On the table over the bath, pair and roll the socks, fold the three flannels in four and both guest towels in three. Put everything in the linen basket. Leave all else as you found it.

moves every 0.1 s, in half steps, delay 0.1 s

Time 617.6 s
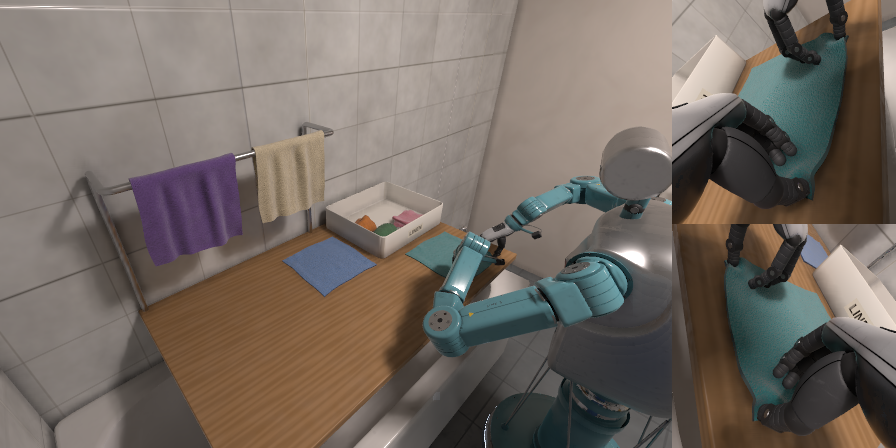C531 R638682498497600500401497511028t515524624i521568625m504566626e728631530 L603682472500600503489503401023t515474625i521436626m504436626e565655387

R493502501t500505500i500496500m500494500 L500502506t500495500i500507500m500506500
R494502500t500505500i500496501m500494500 L500500506i500506500m500505500
R494500500t500505500i500496501m500494500 L501500504t500496500i500507500m500505500
R494500503t500505500i500495500m500494499 L501502504t500495500i500507500m500506500
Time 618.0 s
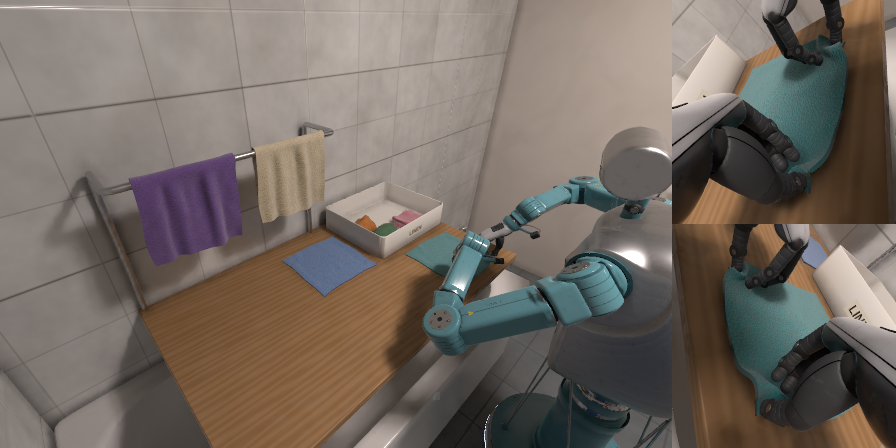C531 R636682499497600500401497511017t515529625i521563626m504560626e727631530 L604682473500600503489503401011t515469625i522443626m504443626e565655388

R494502503t500505500i500493500m500493499 L500502506t500494500i500508499m500506500
R494502500t500505500i500494500m500494500 L500502506t500494500i500508498m500506500
R494500500t500505500i500493500m500495500 L500502506t500494499m500506499
Rt500506499i500492499m500494499 Lt500492499i499504499m500505499
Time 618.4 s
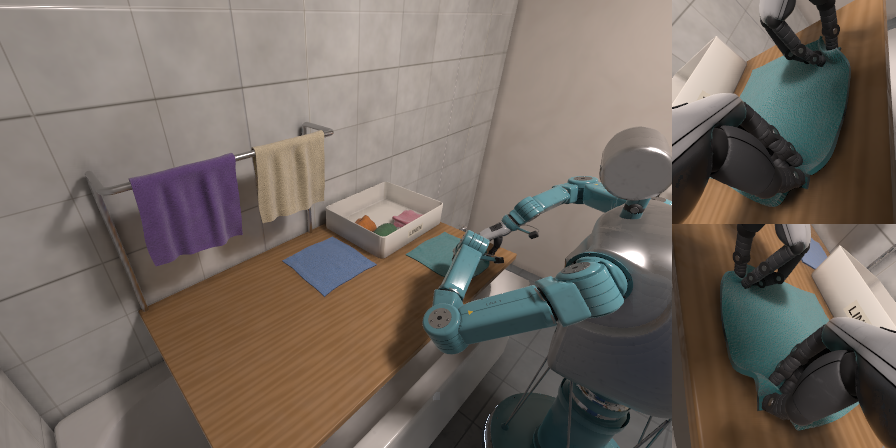C531 R635682499497600501401497511005t515534625i521556626m504553626e726631530 L604682474500600503489503401000t515465625i522450625m504449626e565655389

Rt500507499i500492498m500494499 Lt501493498i499505498m500502498
R500502500t500506498i500495498m500497498 Lt501489497i499507497m500503498
Rt501511497i499493498m500496498 Lt502486496i499509497m500504498
Rt501515496i499491497m501494497
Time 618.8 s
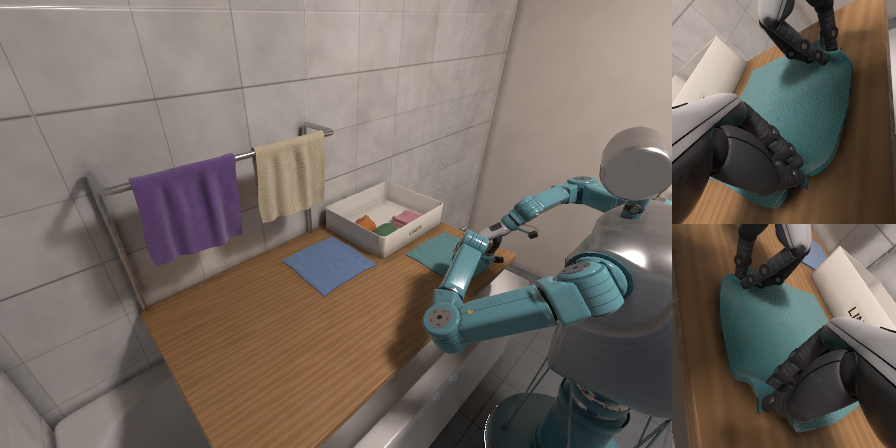C531 R635682499497600501401497511003t515534625i521553626m504551626e725631530 L604682474500600503489503401000t515463625i522453624m504451626e565655389

Lt501489496
Lm501505498
Rm500494497 L500500500i498505498
R501496499 L501496499499500499500
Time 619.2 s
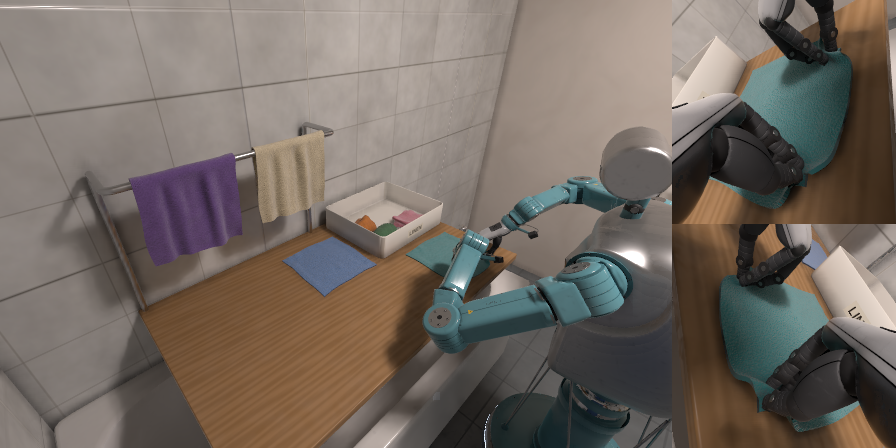C531 R635682499497600501401497511002t515534625i521552626m504551627e726631530 L604682474500600503489503401000t514461624i522454624m504451626e565655389

R504490496499500499500i499491497 L504490496
R506484492497500500500 L506484492500500497500
R509480489496500498500e504482502 L509480489500500497500
R511478488i499491497 L511478488497500497500
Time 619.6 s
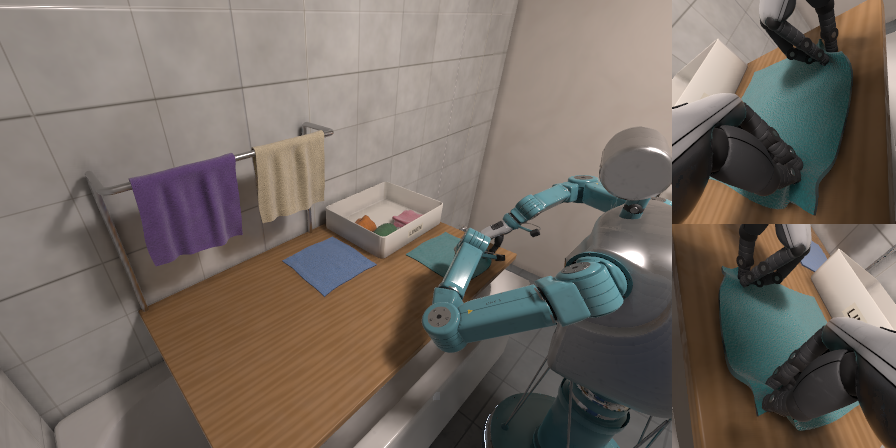C531 R636679497498600499401498511002t515534626i522552626m504551627e726629530 L605679473502600502489502401000t513460624i521454624m504453625e565654389

R511478488497500497500 L511478488495500497500
R511482488495500497500 L509480486495500497500
R509482486495500497500 L511482488496500496500
R508486488497498497500 L508486491t503493498i500500499m500499499
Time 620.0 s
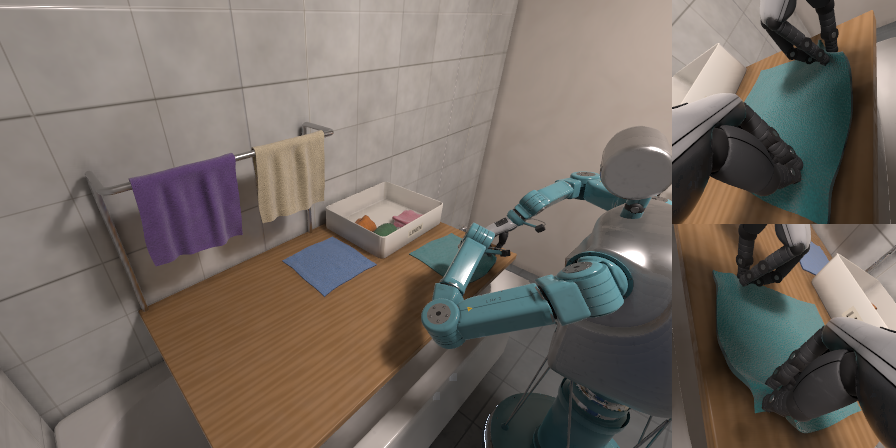C531 R639675494500600496401500511002t515534626i522551626m504551627e727626530 L607675470504600499490499401000t513460624i521454624m504453625e564652390

R505492493497498497500 L505492493499500499500
R503496497499500499500 Lt502496499i500499500m500498499
R500498500 Li500498500m500499500
hold
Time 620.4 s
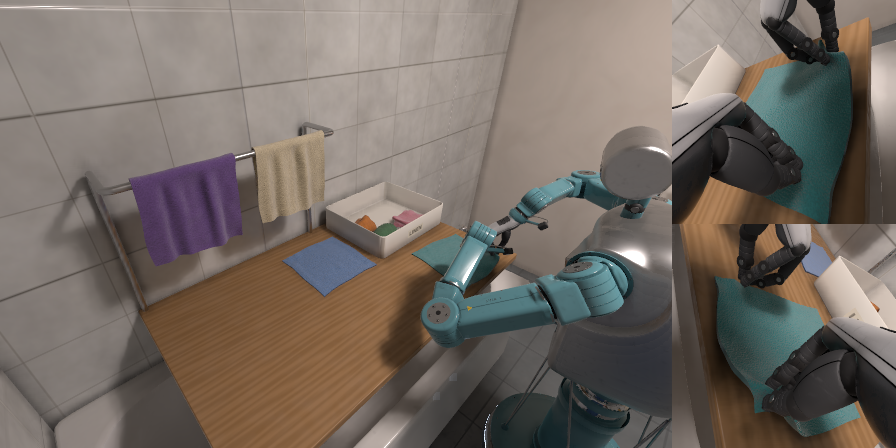C531 R639674493501600495401501511002t515534626i522551626m504551627e727625530 L608674469505600498490499401000t513461624i521454624m504450625e564652391

hold
Lt502496499m500501500
Li501497501
hold
L500500500500498500500t502499499i501494501m500498500
L499500501500494500500t501510501i502484503m500489501
L496500501501488501500t501522500i503470503m500477501
L493502501501482501500t501524500i501471500m500475500
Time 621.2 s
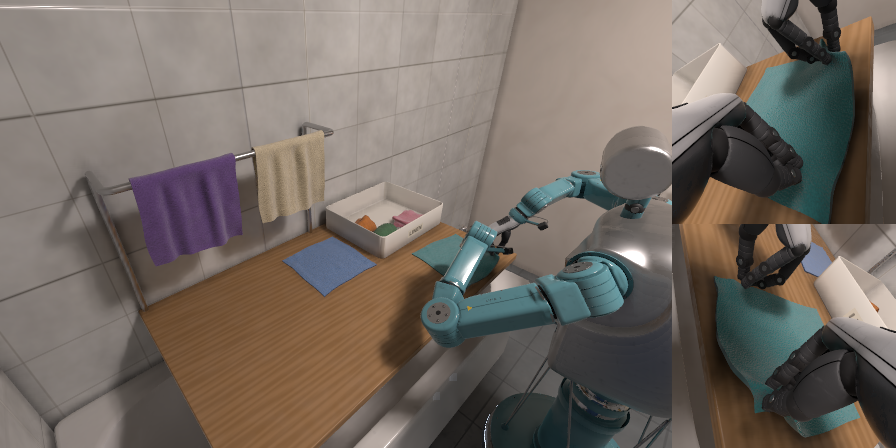C531 R639674493501600495401502511002t515534626i522551626m504551627e726625530 L608674469505600499493499400007t514466625i522445627m504444626e564652391

L491504502500480503500i499480498m500482499
L493504501501478504500i498492498
L493504501503478503500
L493506501503476503500
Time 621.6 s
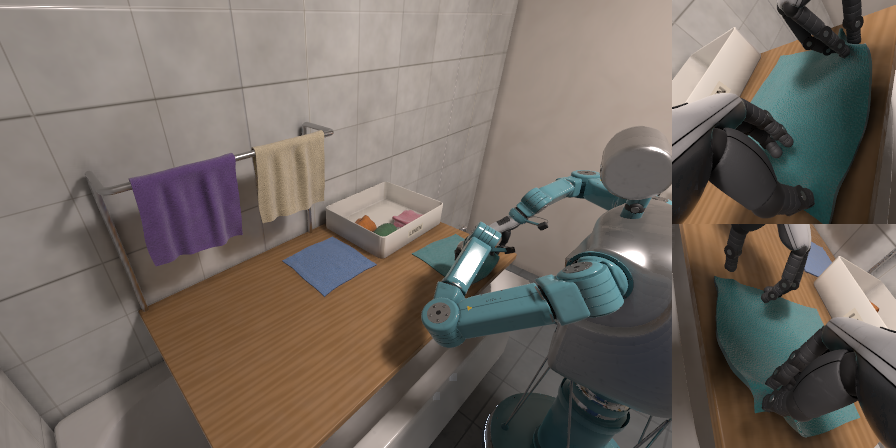C531 R639674493501600495401502511002t515534626i522551626m504551627e726625530 L606674470503600500508500400050t514486624i522420626m504422625e565654392

L493508501500476503500t501499500
L496510501500478503500e504506510
L497510500503478503500e504506510
L497510500503478503500
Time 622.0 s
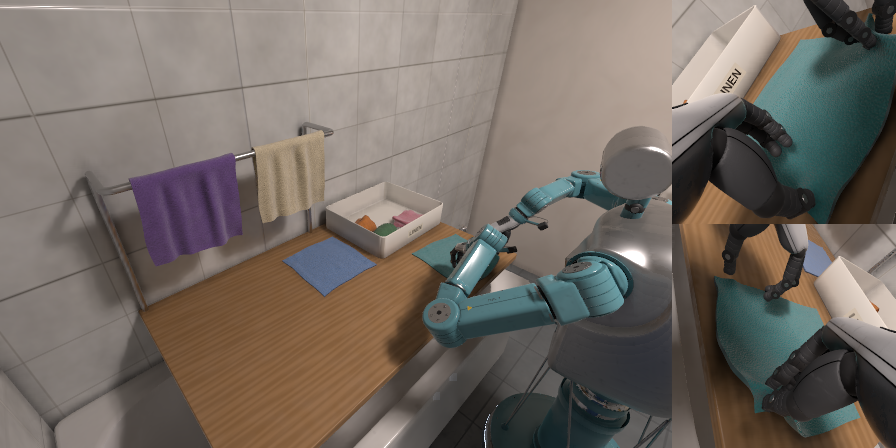C531 R639674493501600495401502511002t515534626i522551626m504551627e726626531 L605676470501600501525501403050t515486624i521420626m504421625e566655394

L500514500501482501500
L500518500501490501500
L500520500
L500520500
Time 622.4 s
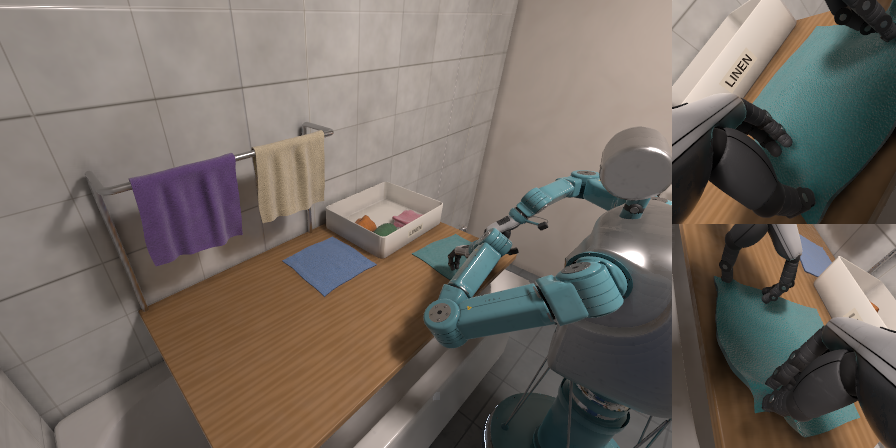C531 R639674493501600495401501511002t515534626i522551626m504551627e726626531 L604679470499600503536503407050t515485624i521420626m504421625e568658394

L500516500
L500512500
hold
L500504500
